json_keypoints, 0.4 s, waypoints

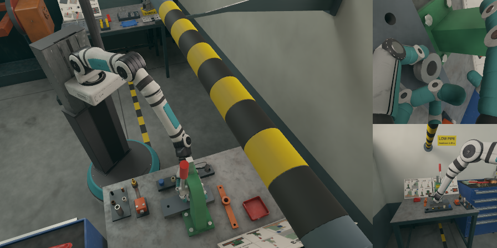R 789 -180 60, 55 -58 -60, -55 -79 26, 61, tips 0 -27 146, 86 -28 147, 35 48 147, -17 24 148, 20 7 93. Base. Camera 1052 -583 1065, -38 56 -73, 84 53 -3
{"arm": {"points": [723.3, -110.4, 132.4, 811.4, -148.2, 49.6, 766.6, -212.3, 71.0], "thumb": [0.0, -26.8, 146.4], "index": [85.5, -27.8, 146.6], "middle": [35.0, 47.9, 146.7], "ring": [-16.9, 24.1, 148.4], "little": [19.7, 6.9, 92.9]}, "base": [0.0, 0.0, 0.000]}

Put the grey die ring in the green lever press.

{"arm": {"points": [726.8, -107.4, 127.7, 808.7, -154.8, 46.7, 769.6, -205.6, 64.3], "thumb": [0.0, -19.6, 143.3], "index": [85.5, -27.9, 146.7], "middle": [35.1, 48.3, 147.0], "ring": [-10.8, 12.8, 143.5], "little": [19.7, 6.9, 92.8]}, "base": [0.0, -0.3, 0.000]}
